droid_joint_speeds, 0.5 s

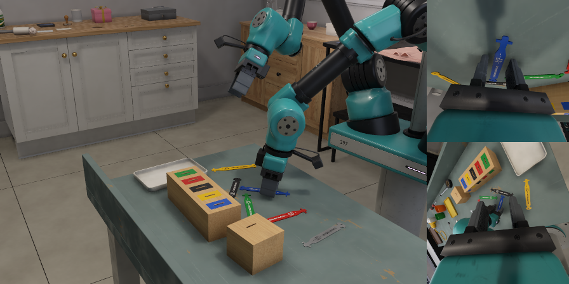R joints -16 26 114 -79 21 -66, 682 -124 237, 62 8 -78, -40 -82 -40, 42. L joints -20 54 90 -23 37 -16, 695 21 15, 10 -13 -99, 80 60 0, 36. Camera 1417 755 571, -55 -74 -39, -80 60 -1

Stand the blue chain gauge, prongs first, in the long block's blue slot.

[0.00, 0.00, 0.00, 0.00, 0.00, 0.00, 0.55, 0.00, 0.00, 0.00, -0.01, 0.00, 0.01, 1.00]
